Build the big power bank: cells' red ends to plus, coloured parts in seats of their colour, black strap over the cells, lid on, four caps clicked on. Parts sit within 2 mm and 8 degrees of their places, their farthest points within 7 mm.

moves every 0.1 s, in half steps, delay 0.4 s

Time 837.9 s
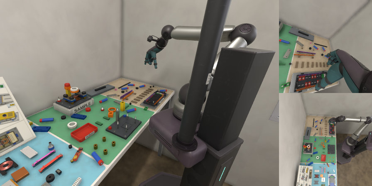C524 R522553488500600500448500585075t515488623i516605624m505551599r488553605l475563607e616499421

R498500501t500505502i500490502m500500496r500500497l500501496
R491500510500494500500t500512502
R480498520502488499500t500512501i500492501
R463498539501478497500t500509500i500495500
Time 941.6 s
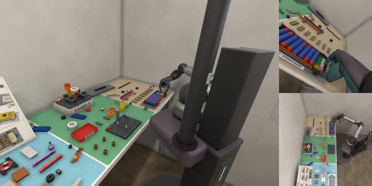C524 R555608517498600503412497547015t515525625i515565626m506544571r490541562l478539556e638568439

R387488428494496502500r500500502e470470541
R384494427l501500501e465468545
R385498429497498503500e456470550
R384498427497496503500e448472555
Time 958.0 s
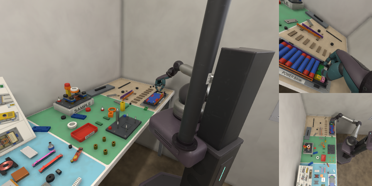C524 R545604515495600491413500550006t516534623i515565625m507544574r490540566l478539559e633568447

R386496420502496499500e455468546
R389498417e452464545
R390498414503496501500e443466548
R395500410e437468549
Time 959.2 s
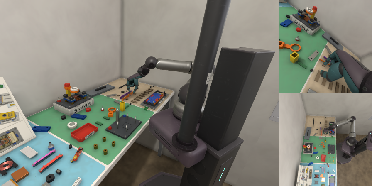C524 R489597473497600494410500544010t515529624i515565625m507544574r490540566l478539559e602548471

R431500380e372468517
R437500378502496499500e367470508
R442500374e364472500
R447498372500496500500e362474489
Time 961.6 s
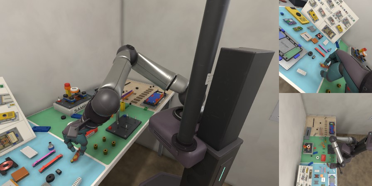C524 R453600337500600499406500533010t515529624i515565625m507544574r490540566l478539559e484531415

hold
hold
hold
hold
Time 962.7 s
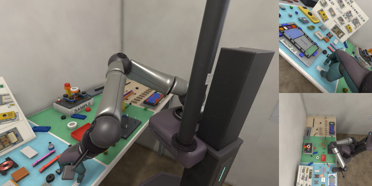C524 R455611327500600500405500531010t515529624i515565625m507544574r490540566l478539559e481537407

R503528501501500502500
R503536501
R503530501
R503518501
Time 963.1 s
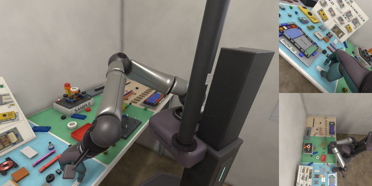C524 R455611327500600500405500531010t515529624i515565625m507544574r490540566l478539559e481537407

R503508501
hold
hold
hold
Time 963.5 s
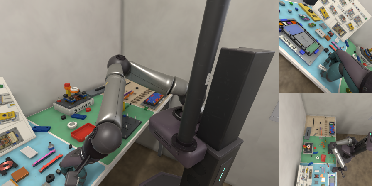C524 R455617327500600500405500531010t515529624i515565625m507544574r490540566l478539559e480539406

Rt500505500i500496500
hold
Rt500505500i500496500
Rt500504500i501496500
Rt500504500i501496500
Rt500502500i500497500
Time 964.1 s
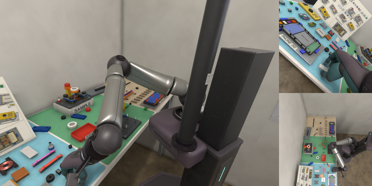C524 R455617327500600500405500531007t515531624i515563625m507544574r490540566l478539559e480539405

Rt500504499i500496499r500500499
Rt501508497i501492497m500500497r500500497l501501498
hold
Rt501510497i502491497m500500497r500500497l501501497
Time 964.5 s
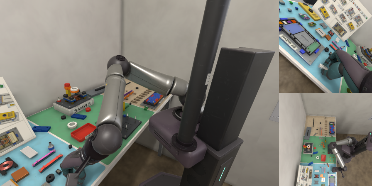C524 R455617327500600500405500531002t515535625i516559626m507544574r490540566l478539559e480539406

R502496499m500500497r500500497
R501482502500502500500m500500497r500500497l500500498e501498502
R500464506500506500500m500500497r500500497l500500498e504490505
R496444525500512500500e510478522
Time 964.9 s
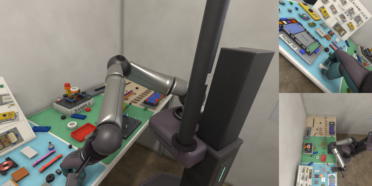C524 R455617327500600500405500531000t515536624i516558625m507544571r490540563l479540557e480539406

R494430547500516500500m500500497r500500497l500501498
R490434578500522500500
R487446605500526500500m500500497r500501498l500501498e533464579
R487466622500528500500e537476591
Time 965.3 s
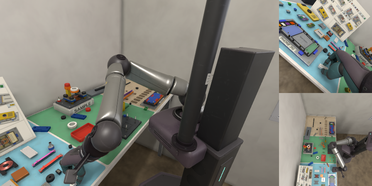C524 R454612329500600500406500534000t515536624i517559625m507544567r490540560l479540554e481537407

R489480627500526500500m500501498r499501499l500501498e540484594
R492490631500526500500e544488592
R495494632500528500500e550488590
R499498632502528499500r500501499e553492587
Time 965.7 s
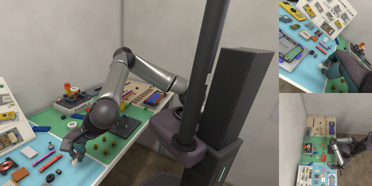C524 R452603345500600500412500548000t515536624i517559625m507544564r491541557l478542552e486531420

R503498631502528499500e558492583
R507498630502526499500e564494581
R509498631500528500500e568492577
R516500631500528500500e574494575
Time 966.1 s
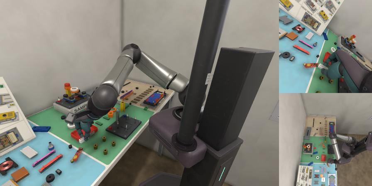C524 R450601369500600500421500562001t515536624i517559625m507545563r490542557l478542551e495528437

R519500629500528500500e577496570
R526498629500526500500e582494562
R529498628503526501500e586494560
R534498628503528501500e587494553
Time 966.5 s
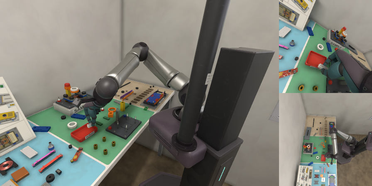C524 R452601392500600500433500574001t515536624i517559625m507545563r490542556l478542551e507527451

R538498627502528499500e591496550
R543498625500528500500e595496544
R548498621500526500500e597496539
R552498619500528500500e599496532
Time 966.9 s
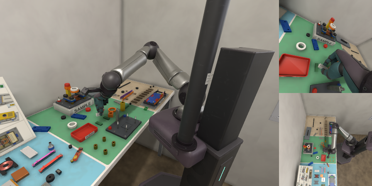C524 R456601415500600500446500584001t515536624i517559625m507545563r490542556l478542551e523526463

R558498619502528499500t502509497r500501500e599498526
R562498618502528499500e601498521
R567498614500526500500e601498514
R572498610500526500500e601498510
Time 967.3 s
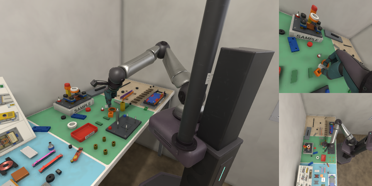C524 R464601437500600500461500592001t515536624i517559625m507545563r490542556l478542551e540526470

R576498609500528500500e599498504
R579500605502528499500e596500499
R584500602502528499500e595500493
R587500598502528499500e594500489
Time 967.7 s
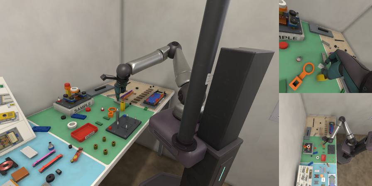C524 R475601458500600500477500597001t516536624i517559625m507545563r490543556l478542551e558525473

R591498597500528500500e592500484
R594498594500526500500e591500480
R597498590500526500500e587502477
R599498585502526499500e582504474
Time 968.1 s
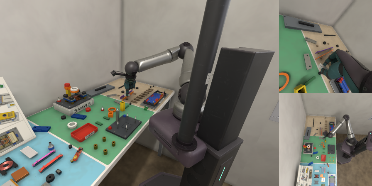C524 R489601476500600500494500600001t516536624i517559625m507545563r490543556l478542551e575525472

R602498582502528499500e576502470
R605498579502528499500e573502467
R606498576500528500500e569502467
R608500576500528500500e565506468
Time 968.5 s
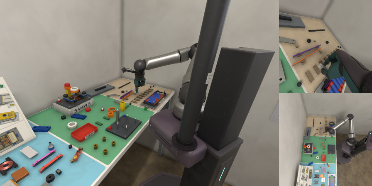C524 R506601493500600500510500600001t516536624i517559625m507545563r490543556l478542551e591526469

R610504573500528500500e559506468
R612510568502528499500e555510469
R610516562502526499500e549512471
R595530551502524499500e538518482
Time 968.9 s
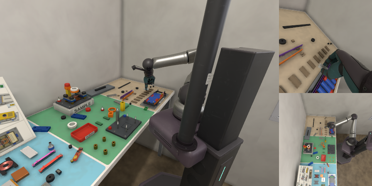C524 R525601507500600499527500596001t516536624i517559625m507545563r490543556l478542551e604526463

R574542539500520500500e525524493
R544546522500514500500e512526504
R521540510
R506526500
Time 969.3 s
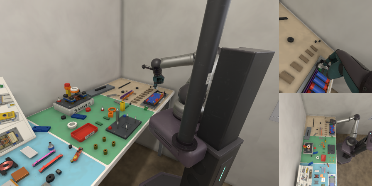C524 R544604519500600500542500591001t516536624i517559625m507545563r490543556l478542551e613529458

hold
R499502496
hold
hold
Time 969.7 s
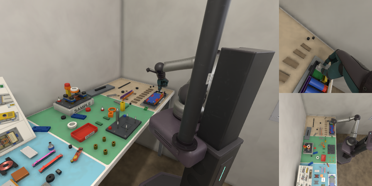C524 R550612522500600500547500588001t516536624i517559625m507545563r490543556l478542551e614532459

hold
hold
R499498496
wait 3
R498500494501504497500
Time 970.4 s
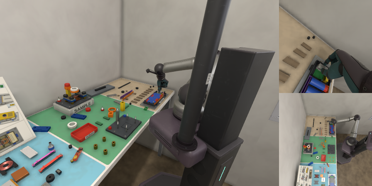C524 R549612522500600500547500588001t516536624i517559625m507545563r490543556l478542551e614533459

R499502492503506497500
R497504492
R501506496
R501506497
R501506497
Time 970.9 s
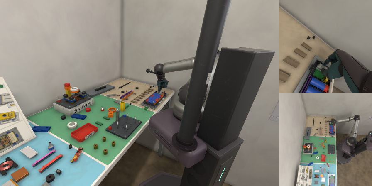C524 R549612521501600500548500587001t516536624i517559625m507545563r490543556l478542551e613532459

R499504498
hold
hold
hold
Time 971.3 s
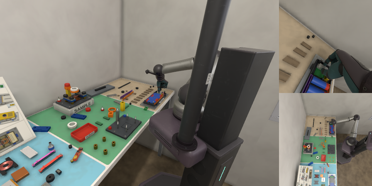C524 R549613521502600501550498587001t516536624i517559625m507545563r490543556l478542551e613533460

Rt501504499i500495499
R499500498t500501500i500500501
Rt500498500i500502500
Rt500496500i500504499
Rt500494500i499505499m500500502r500499502l500499501
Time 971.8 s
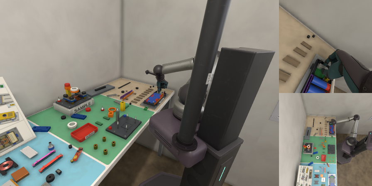C524 R549614521502600501550498587001t516536624i516559626m507545563r490543556l478542551e613533460

R501498497t500494500i499505500m500498506r500500504l501497503
R501488497i499505500m500499504r500499504l501498506
R502478499i499505500m499499506r500497504l500500504
R502474499i499505500m499500505r500498504l500499503
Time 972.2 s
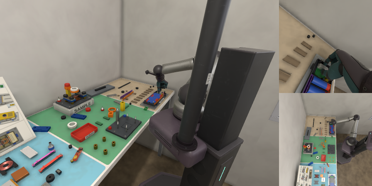C524 R549614521502600501550498587006t516532624i516562625m507545563r490543557l478542551e613533460

R501474497t499500500i499500500m500500505r500499505l500500502
Ri500498500
R499490498m500500502l500500502e500502500
Ri500498500
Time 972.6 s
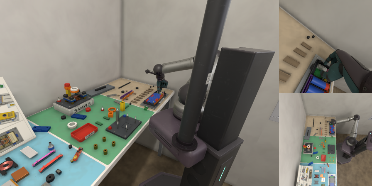C524 R549612521502600501550498587012t516529624i515567625m506543571r490540562l478540556e613531459

hold
hold
R501484497l501500501
R501472497
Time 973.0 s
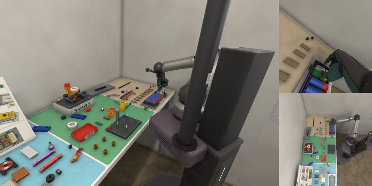C524 R549609521502600501550498587011t515528624i515566625m506543574r490540566l478539559e613531459

R501470497500492500500
R499478496500480500500
R499484496500470500500e526500478
R499488496500462500500e535504472
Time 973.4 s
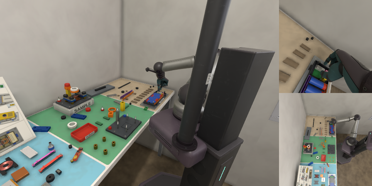C524 R549607521502600501550498587011t515528624i515565625m506543574r490540566l479539560e613529458

R500488494500458500500e538506469
R499490492500456500500e539506467
R498490490501456502500
R498492490501456502500
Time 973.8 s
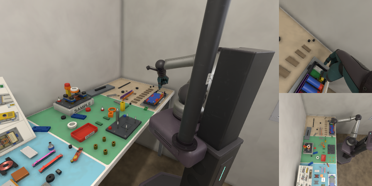C524 R549604520502600501536499593011t515528624i515565625m506543574r490540566l479539560e617528454

R500494487500456500500
R500496487500454500500e535516468
R500498487500454500500e534520471
R498498488499456503500e533524473
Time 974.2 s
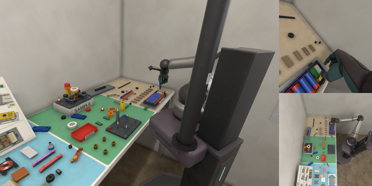C524 R549603519501600501509499600011t515528624i515565625m506543574r490540566l479539560e623529448

R498500488501456502500e529524475
R498502488500456500500e526526478
R500504487500456500500
R498504490498456501500
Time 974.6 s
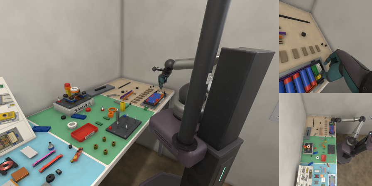C524 R549603517501600501482499598011t515528624i515565625m506543574r490540566l479539560e629532443

R498506490498454501500
R497508492500454500500
R500510494500454500500e518552498
R501510496500456500500e514558503
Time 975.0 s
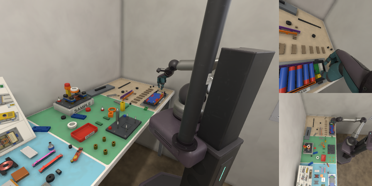C524 R548603515500600501456499590011t515528624i515565625m506543574r490540566l479539560e633537440

R501510496500456500500
R499510496500456500500
R499508496500460500500
R499508498500464500500
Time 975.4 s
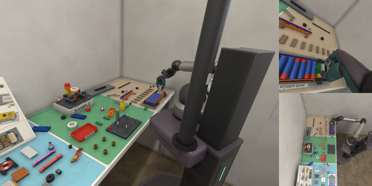C524 R548605515500600500433500574011t515528624i515565625m506543574r490540566l479539560e636545439

R499508498500472500500
R499510498500480500500
hold
hold
